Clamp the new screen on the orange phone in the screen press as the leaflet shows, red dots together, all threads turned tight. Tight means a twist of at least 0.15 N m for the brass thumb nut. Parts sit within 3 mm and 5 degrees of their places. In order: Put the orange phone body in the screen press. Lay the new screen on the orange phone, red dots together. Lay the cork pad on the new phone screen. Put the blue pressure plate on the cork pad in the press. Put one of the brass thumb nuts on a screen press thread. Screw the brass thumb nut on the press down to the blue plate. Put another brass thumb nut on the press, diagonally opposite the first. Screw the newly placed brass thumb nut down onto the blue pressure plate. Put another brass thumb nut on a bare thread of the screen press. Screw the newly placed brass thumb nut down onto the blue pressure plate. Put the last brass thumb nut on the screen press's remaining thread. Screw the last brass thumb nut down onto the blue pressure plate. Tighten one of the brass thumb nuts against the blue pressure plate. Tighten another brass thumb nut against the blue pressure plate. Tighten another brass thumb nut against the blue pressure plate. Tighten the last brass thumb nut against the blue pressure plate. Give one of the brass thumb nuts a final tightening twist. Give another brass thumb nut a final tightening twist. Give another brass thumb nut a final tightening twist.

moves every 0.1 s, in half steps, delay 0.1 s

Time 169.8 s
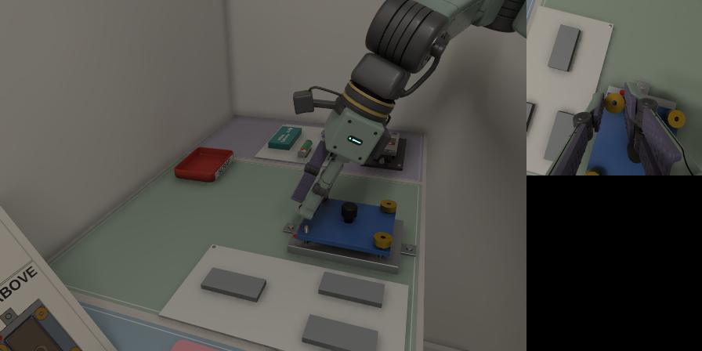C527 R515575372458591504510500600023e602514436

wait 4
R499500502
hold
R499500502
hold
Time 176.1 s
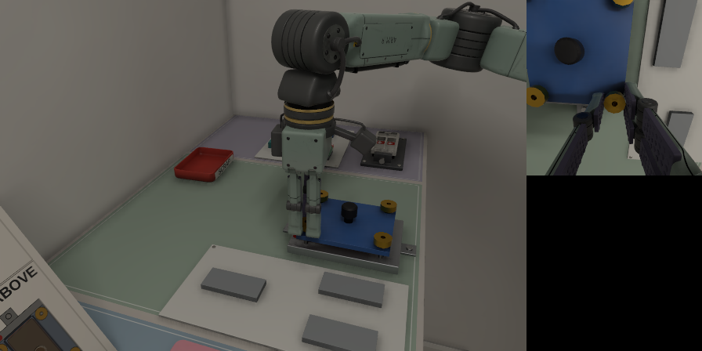C527 R514580372500600500460500408023e585529428

R500500500502620501500
R500500500500622500500
R499500502500624500500
R499500502500624500500
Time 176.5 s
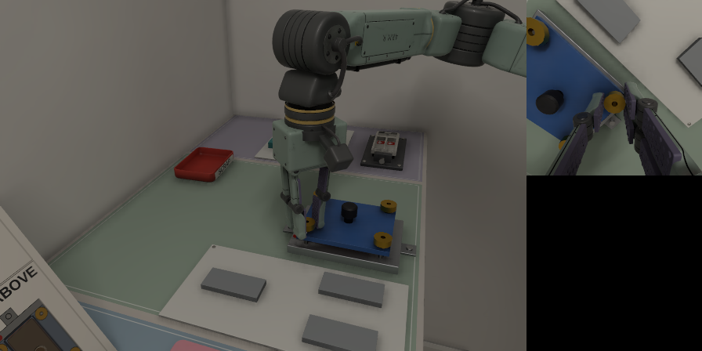C527 R514580372500600500401500484023e585525428

R499500502500622500500
R499500502500624500500
R499500502500622500500
R499500502502620501500
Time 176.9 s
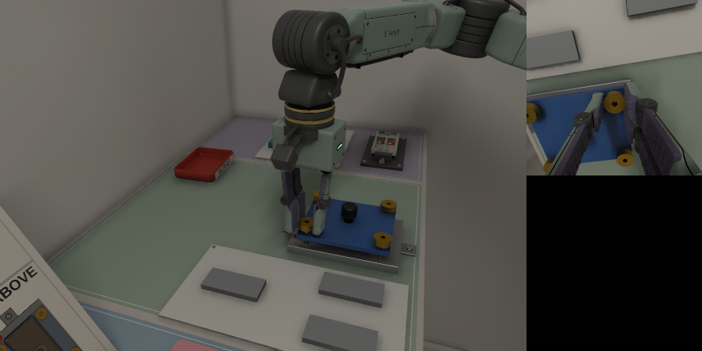C527 R514580372500600499419500559023e586523428

R499500502502622499500
R499500502501622498500e501486496
R499500502500624500500
R499500502500624500500
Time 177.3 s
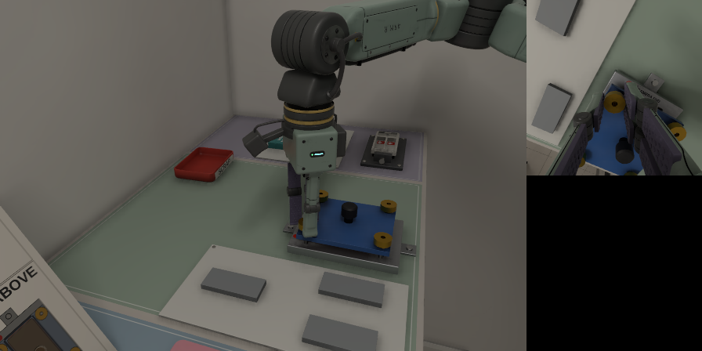C527 R514580372500600500507500600023e586518427

R499500502502622501500
R499500502502622501500
R501498502500622500500
R501498502501622498500e501490496
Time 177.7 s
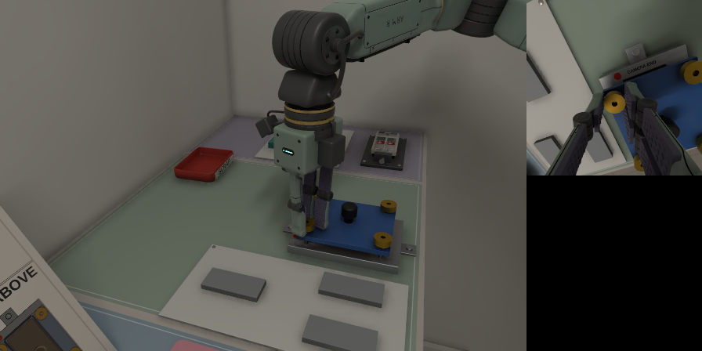C527 R514580372500600500576500565023e587513426

R501498502501622498500e498502499
R502498501500622500500
R502498501500622500500
R502498501501590498500
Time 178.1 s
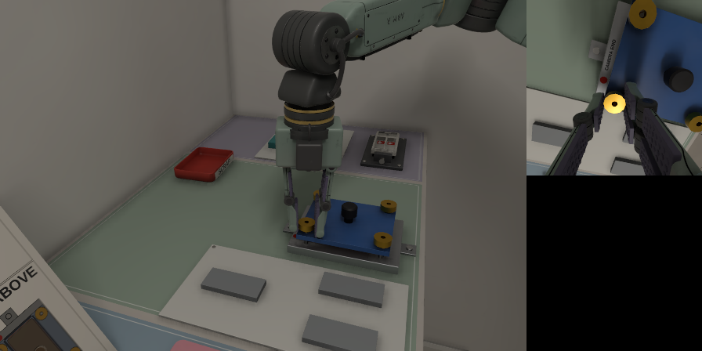C527 R514580372500600499596500470023e588509425

R500498500501542498500
hold
hold
R502498501500500500500
R502498501500500500510
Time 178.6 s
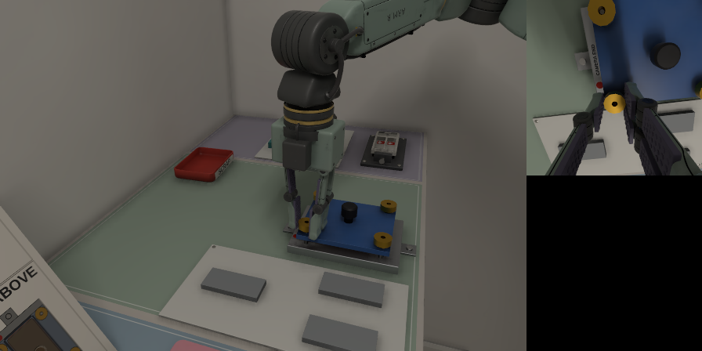C527 R514580372500600500588500453023e588508424

hold
hold
hold
hold
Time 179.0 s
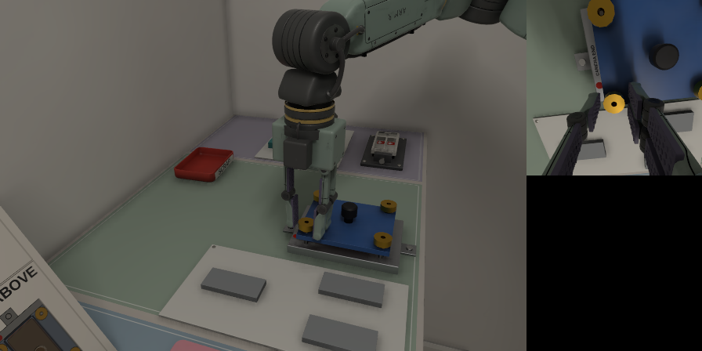C527 R514580373500600500588500453033e588508424

R500500500500470500500
R500500500500420500500
R498502499500388500500
R498502499500380500500
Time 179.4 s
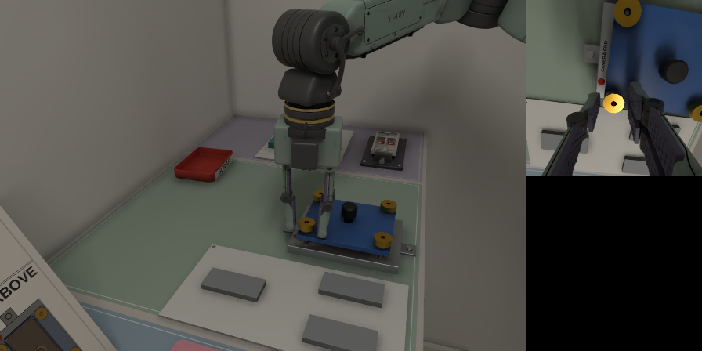C527 R514580373500600500600500499033e587511425

R500500500500378500500
R502500501500380500500e497532510
R500500500500378500500
R500500500500378500500
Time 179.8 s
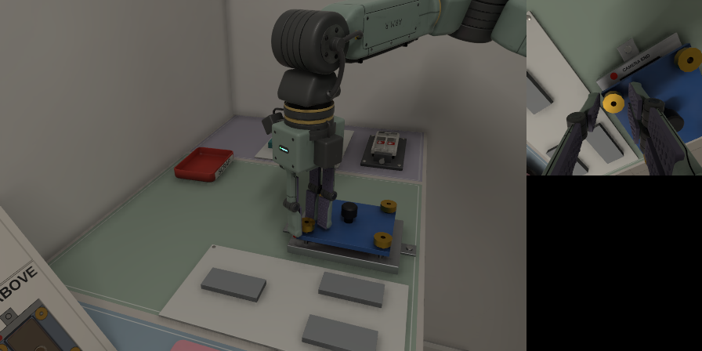C527 R514580373500600500571500571033e587516426

R500500500500380500500
R501500498500380500500
R500500500500378500500
R500500500500378500500
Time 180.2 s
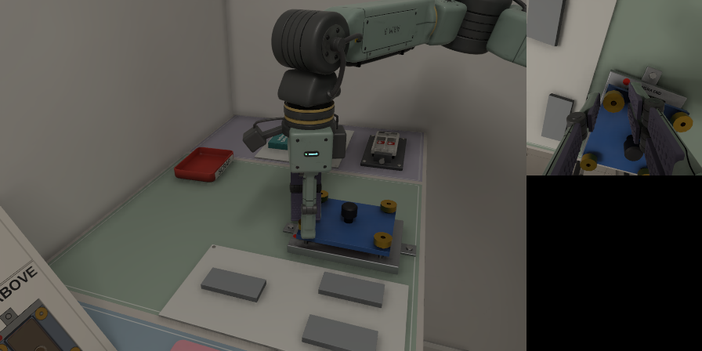C527 R514580372500600500479500598033e586522427

R500500500500380500500
R500500500500378500500
R500502500498376499500
R500500500500380500500
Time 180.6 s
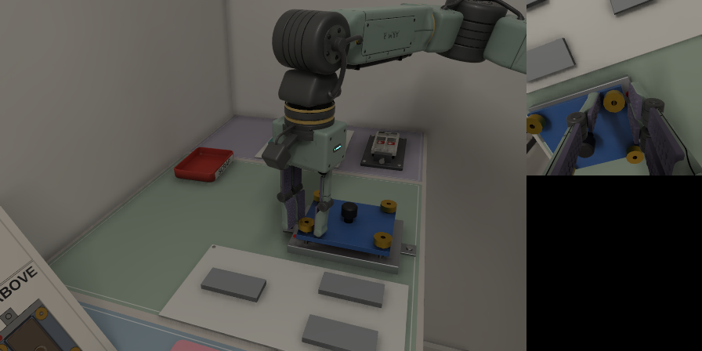C527 R514580372500600500416500554033e585525428

R499500502500380500500
R500500500500378500500
R500500500500378500500
R500500500500378500500
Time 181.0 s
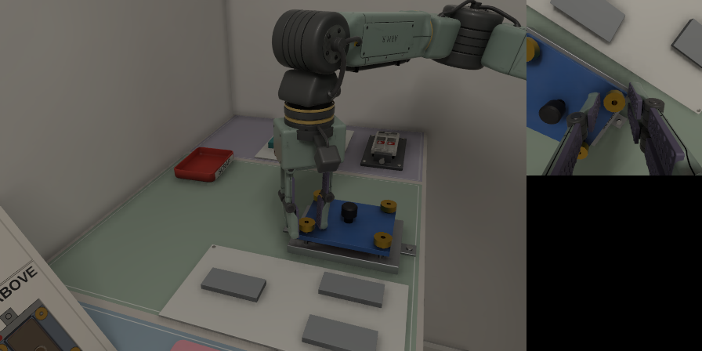C527 R514580373500600500405500469033e585528428

R500500500500378500500
R500500500500380500500
R500500500500378500500
R500500500500380500487
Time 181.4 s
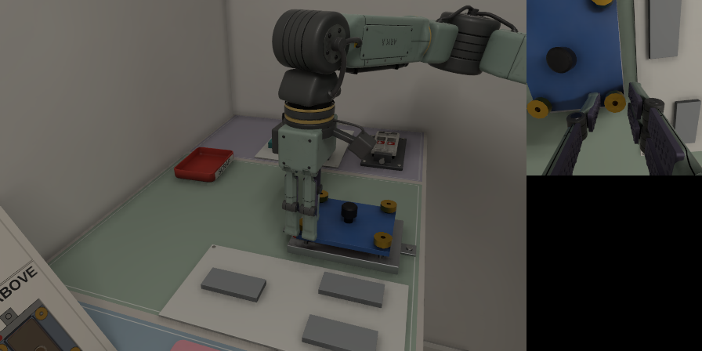C527 R514580373500600500475500403033e584531428

R500500500500408500500
R500500500500458500500
hold
hold
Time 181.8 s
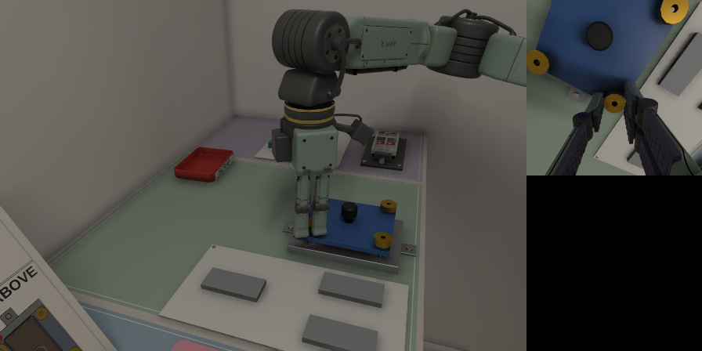C527 R514580372500600500517500401023e584532428

R500500500500532500500e498506499
R500500500500580500496
R500500500500614500500
R500500500500620500500
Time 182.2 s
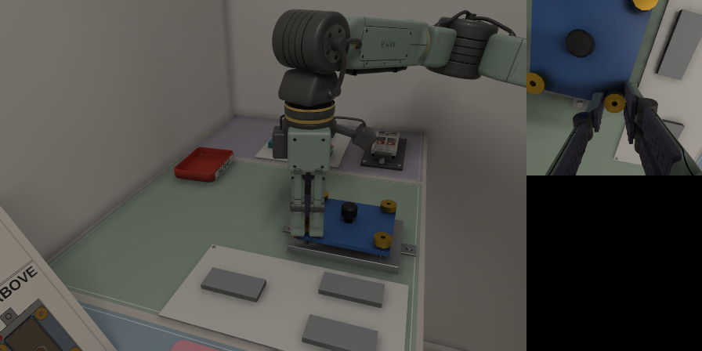C527 R514580372500600500468500405023e584532428

R499500502500622500500
R499500502500624500500
R499500502500622500500
R499500502501624498500
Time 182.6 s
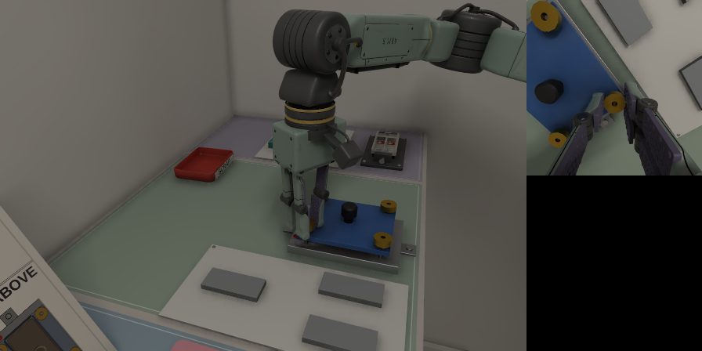C527 R514580372500600499411500455023e585530428

R499500502501622498500
R499500502502624501500
R499500502502622501500
R499500502502624501500e501490498
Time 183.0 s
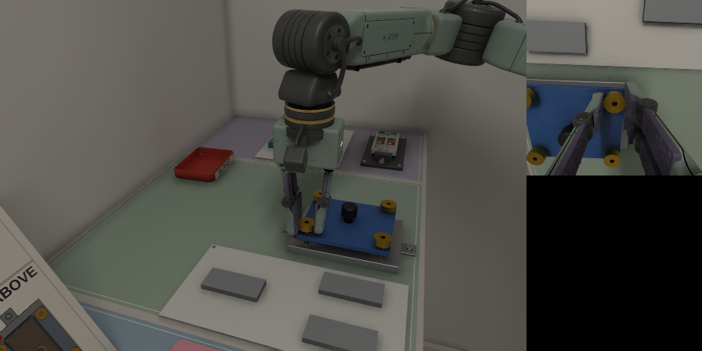C527 R514580372500600500415500552023e585525428

R499500502500624500500
R499500502500622500500
R499500502501622498500
R499500502501624498500
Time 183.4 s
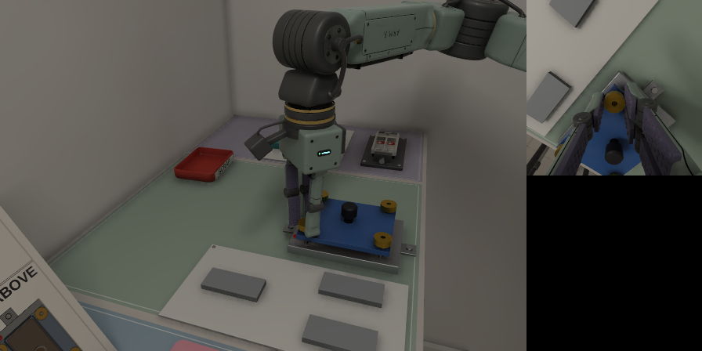C527 R514580372500600500476500597023e586523428

R501500502500624500500
R501500502502624501500
R501500502502622499500
R502500501501620498500
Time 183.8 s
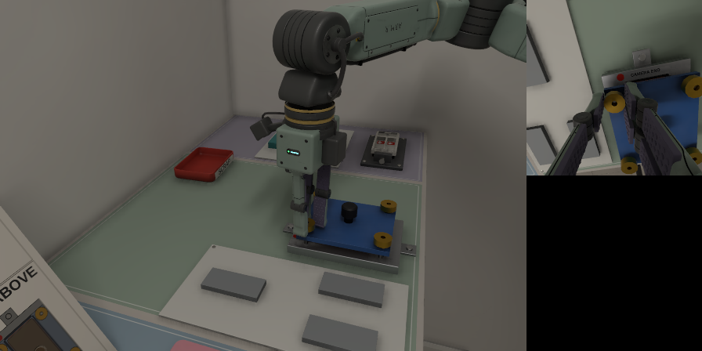C527 R514580372500600500570500571023e587517427

R502500501501622498500
R502500501501624498500
R502500501501624498500
R500500500501624498500
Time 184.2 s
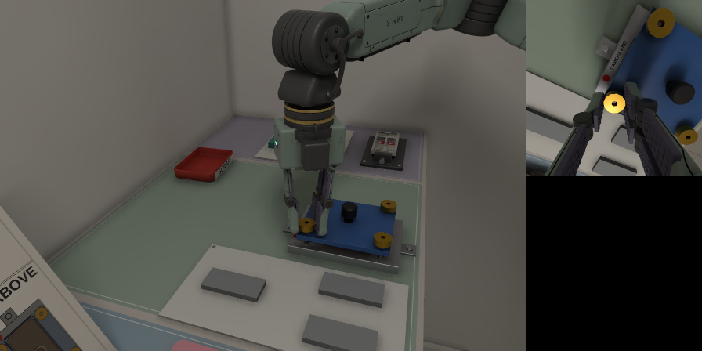C527 R514580372500600500599500488023e587511425

R500500500501590498500
R500500500500542500500e501494498
hold
hold
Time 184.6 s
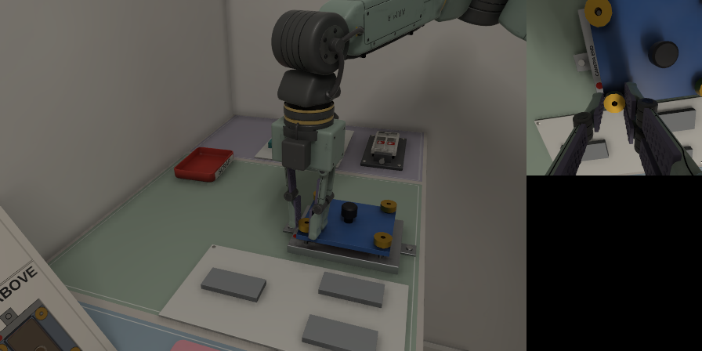C527 R514580372500600500587500450023e588509424

R500500500500500500500
hold
R500500500500500500510
hold
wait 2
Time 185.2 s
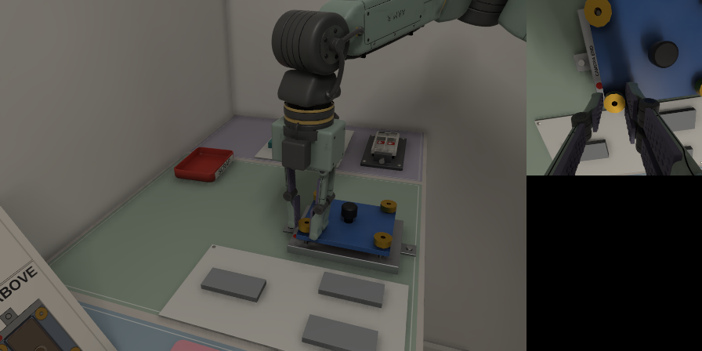C527 R514580372500600500587500450029e588509424

R500500500500488500500
R500500500500446500500
R500500500500402500500
R500500500500380500500
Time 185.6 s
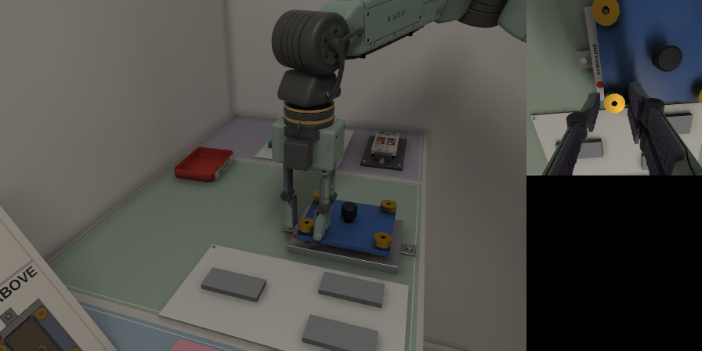C527 R514580372500600500597500475033e587511425

R500500500500380500500
R500500500500380500500
R500500500500376500500
R500500500500376500500
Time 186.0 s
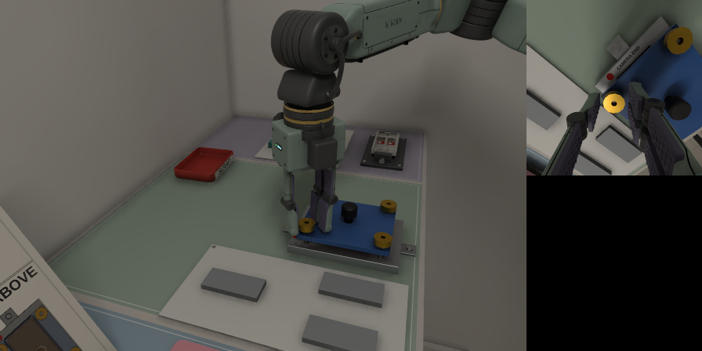C527 R514580373500600500581500559033e586516426

R500500500500376500500
R500500500500376500500
R501500498500378500500e496528505
R500500500500380500500
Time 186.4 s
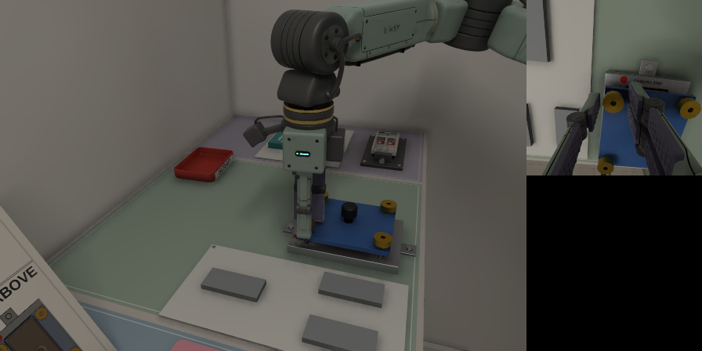C527 R514580373500600500514500599033e586520427

R500500500500378500500
R500500500500378500500
R500500500498376499500
R500500500500378500500
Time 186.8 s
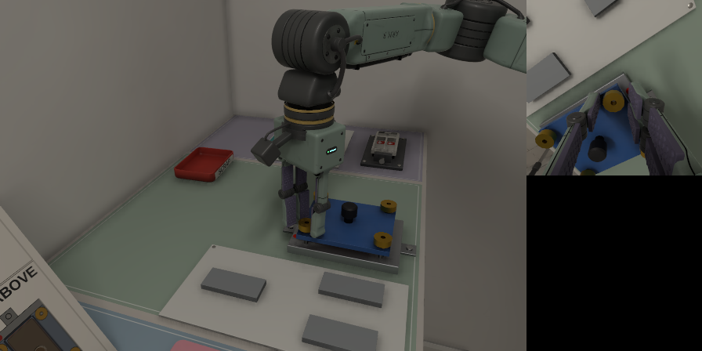C527 R514580372500600500423500564033e585526428

R500500500500380500500
R500500500500380500500
R500500500500378500500
R500500500500378500500
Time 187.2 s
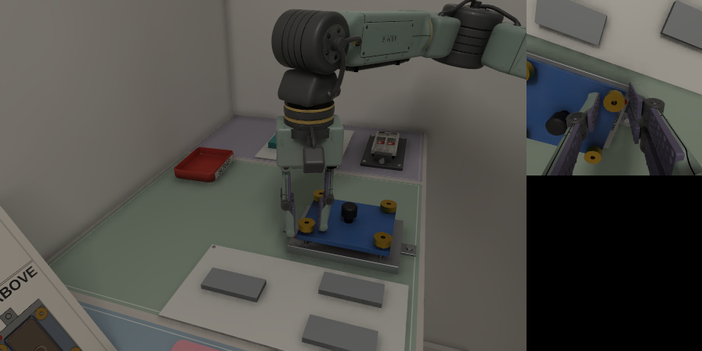C527 R514580372500600500400500491033e585528428

R500500500500378500500
R500502500500378500500
R500500500500378500500
R500500500500378500500
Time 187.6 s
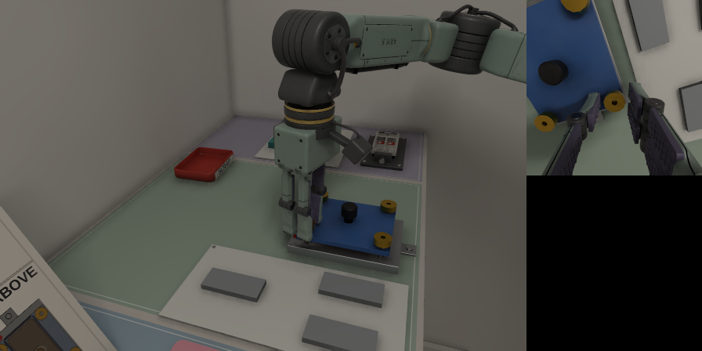C527 R514580372500600500445500416033e584530428

R500500500500390500487
R500500500500432500500
R500500500500476500500
hold
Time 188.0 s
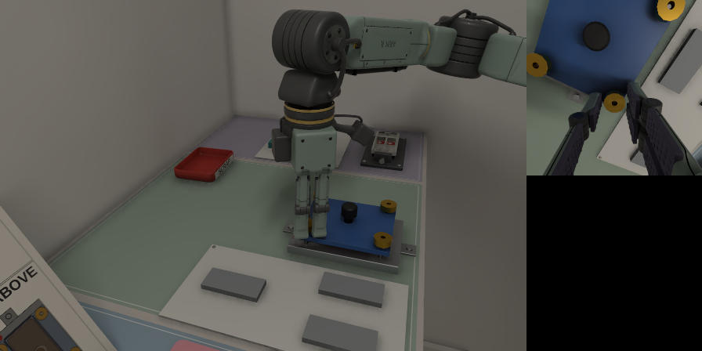C527 R514580372500600500516500401024e584532428

R500500500500512500500e500504500
R500500500500556500500
R500500500500598500495
R500500500500618500500
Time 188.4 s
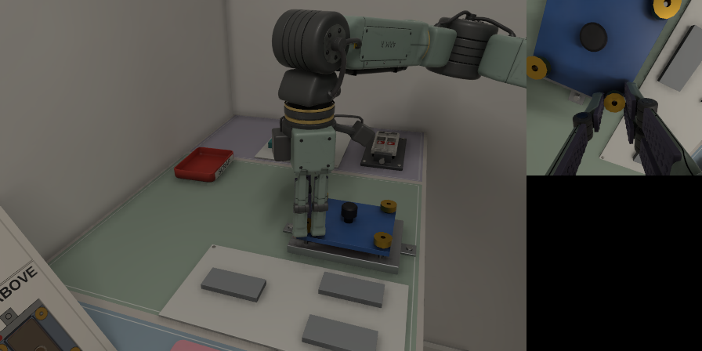C527 R514580372500600500490500400024e584532428

R500500500500624500500
R500500500500622500500e500496500
R500500500500624500500
R500500500500622500500
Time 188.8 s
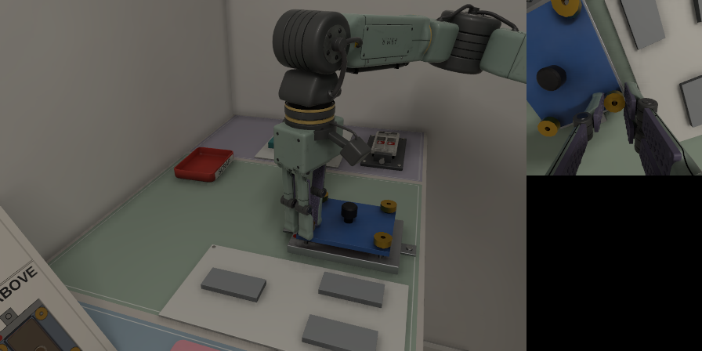C527 R514580372500600500416500446023e585530428

R499500502500622500500
R499500502500620500500
R499500502500624500500
R499500502501622498500
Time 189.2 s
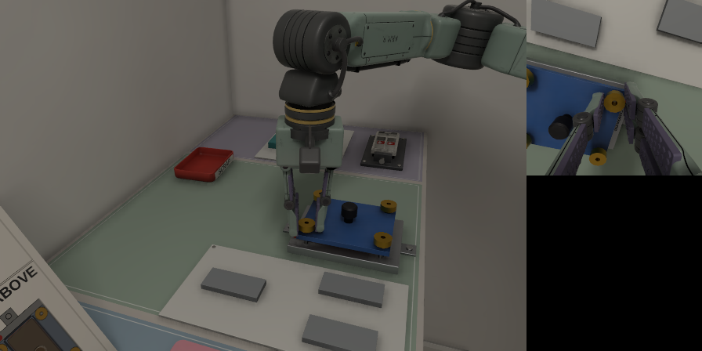C527 R514580372500600500405500532023e585527428

R499500502501624498500
R499500502500622500500
R499500502502622501500
R499500502502620501500
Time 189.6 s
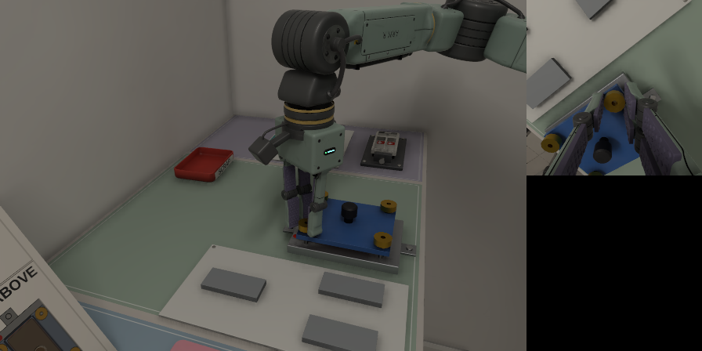C527 R514580372500600500467500594023e586522428

R499500502501622498500
R499500502500622500500
R499500502500622500500e503482497
R499500502502622501500
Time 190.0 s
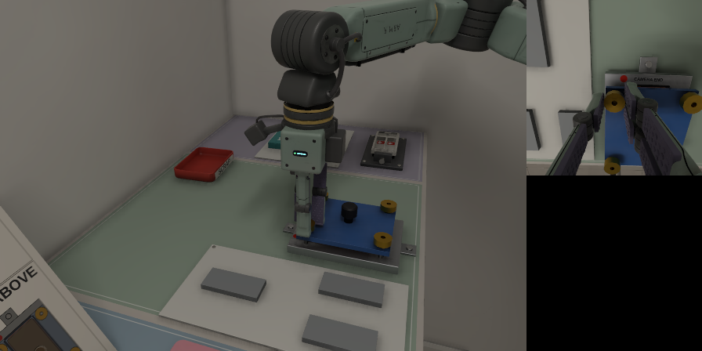C527 R514580372500600499543500590023e586519427

R499500502501622498500
R499500502501622498500
R500500500501624498500
R502500501502624501500
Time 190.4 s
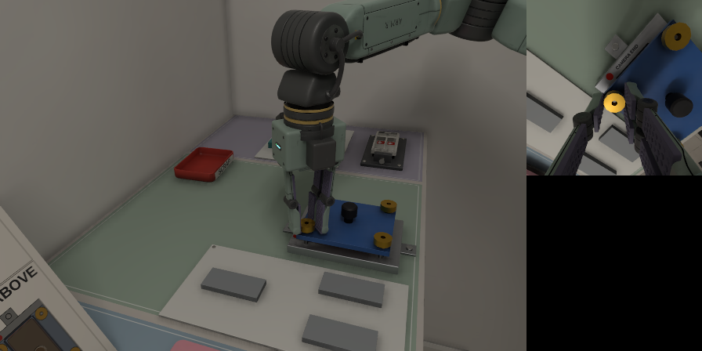C527 R514580372500600499599500512023e587513425

R502500501502610501500
R500498500501568498500e502488494
R500498500501526498500
hold
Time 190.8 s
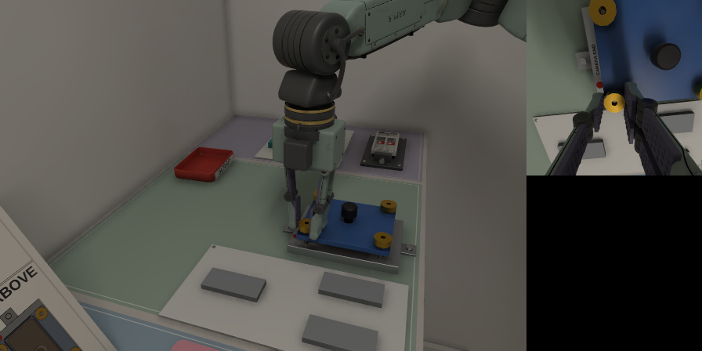C527 R514580372500600500588500452023e588509424

hold
hold
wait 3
R502498501500500500510
hold
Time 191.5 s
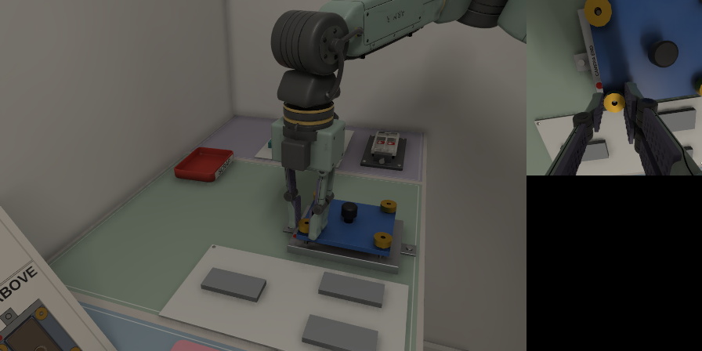C527 R514580372500600500587500450024e587509424

hold
hold
R500500500500488500500
R500500500500444500500
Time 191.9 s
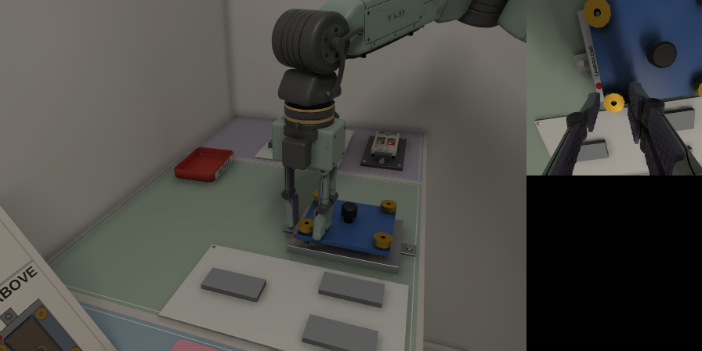C527 R514580372500600500588500453034e588509424

R500500500500402500500
R501500498500382500500
R500502500500376500500
R500500500500376500500
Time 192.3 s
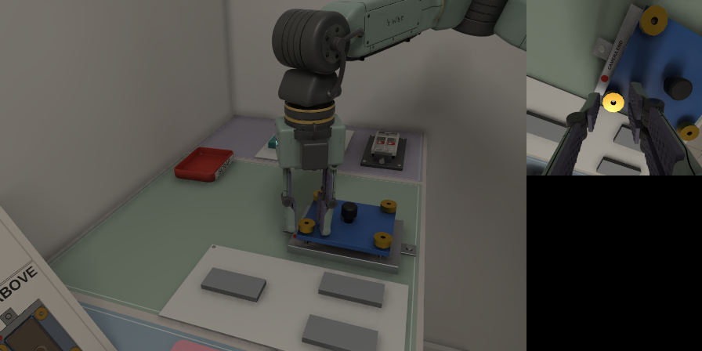C527 R514580372500600500598500518034e587513425

R500500500500376500500
R498500499498376499500
R500502500500376500500
R500500500500378500500
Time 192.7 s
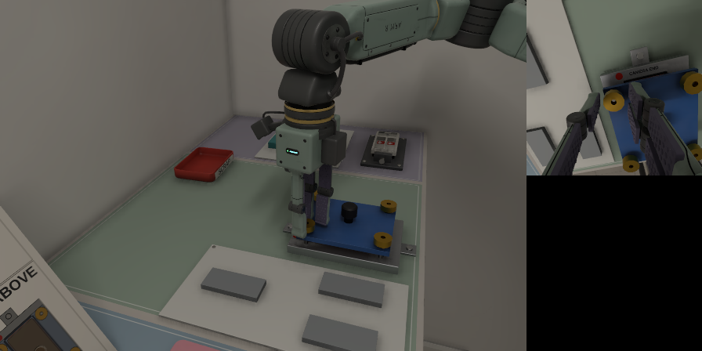C527 R514580372500600500535500594034e586519427

R501500498500380500500
R500500500500378500500
R500500500500374500500
R500500500500378500500
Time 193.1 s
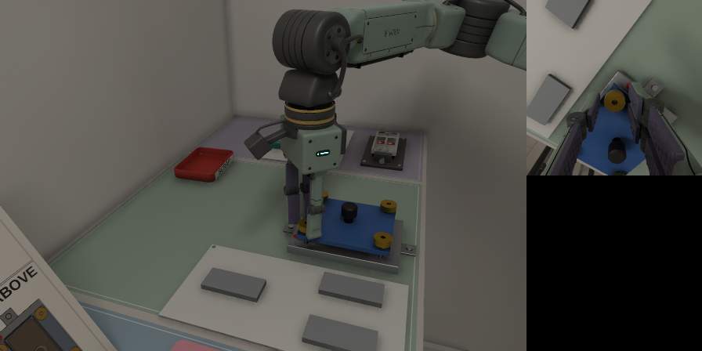C527 R514580372500600500449500586034e585523428

R500500500500380500500
R500500500500378500500
R500500500500378500500e496520501
R500500500500376500500
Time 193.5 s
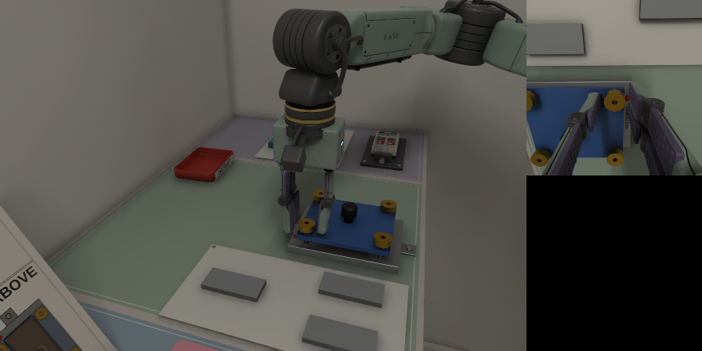C527 R514580372500600500401500513034e585527428

R500500500500378500500
R500500500500380500500
R500502500500376500500
R500500500500378500500
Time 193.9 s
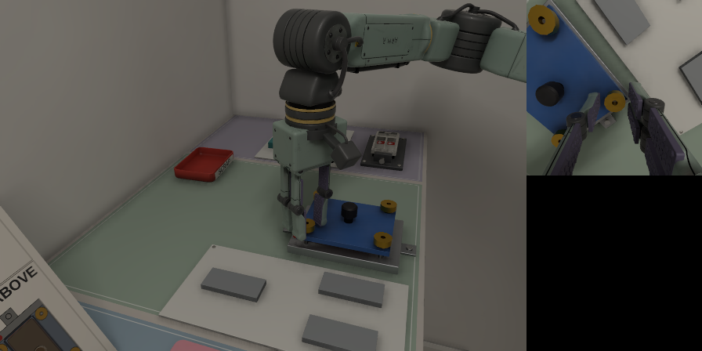C527 R514580372500600500428500431034e585530428

R500500500500378500500
R500500500500378500500
R500500500500390500487
R500500500500434500500
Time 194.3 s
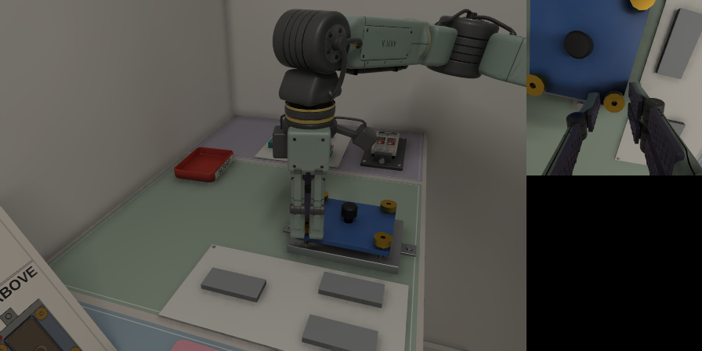C527 R514580372500600500498500400034e584532428

hold
hold
hold
hold
R500500500500512500495
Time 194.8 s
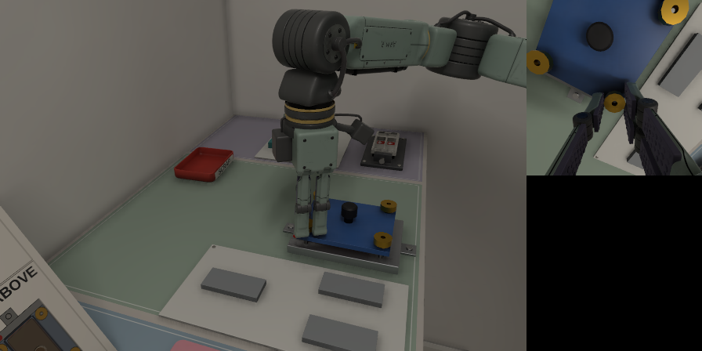C527 R514580372500600500516500401024e584532428

R500500500500554500500
R498500499500598500500e500498500
R498500499500618500500
R498500499500620500500
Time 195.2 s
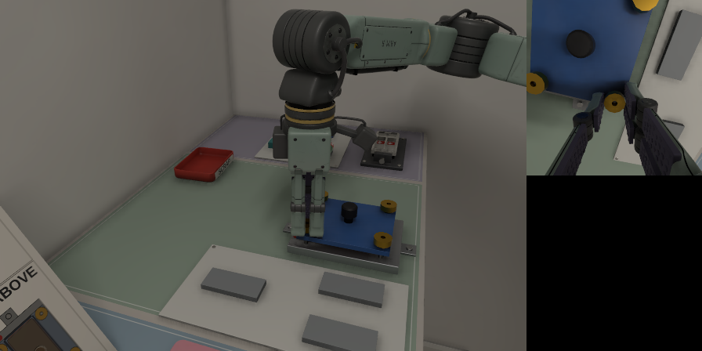C527 R514580372500600500468500405023e584532428

R500500500500622500500
R500500500500624500500
R500500500500622500500
R500500500500620500500
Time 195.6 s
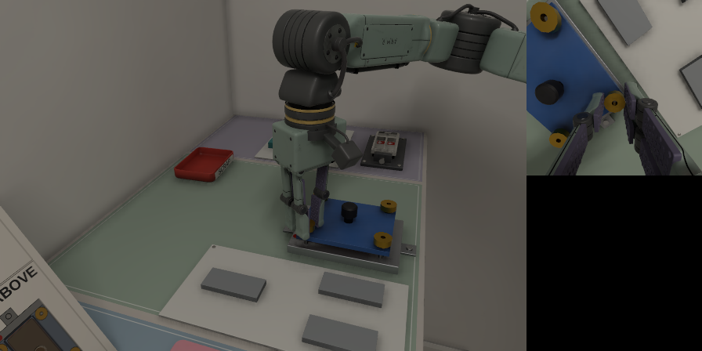C527 R514580372500600500406500466023e585529428

R500500500500622500500
R500500500500624500500e501490498
R499500502501622498500
R499500502501624498500
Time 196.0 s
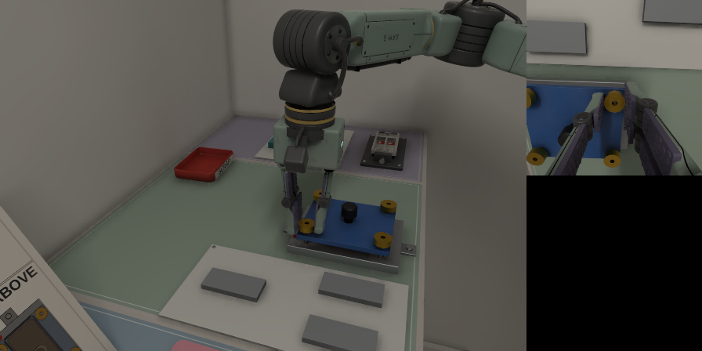C527 R514580372500600500409500542023e585527428

R500500500500622500500
R502500501502622501500
R502498501502622499500
R502498501501622498500
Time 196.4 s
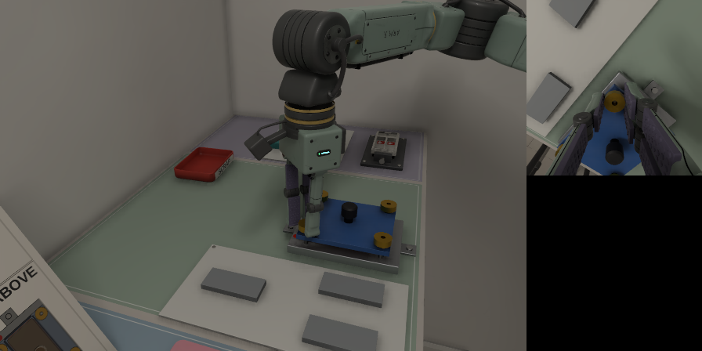C527 R514580372500600500487500599023e586522427

R502498501500624500500e504484499
R502498501500624500500
R502498501501622498500
R502498501501624498500
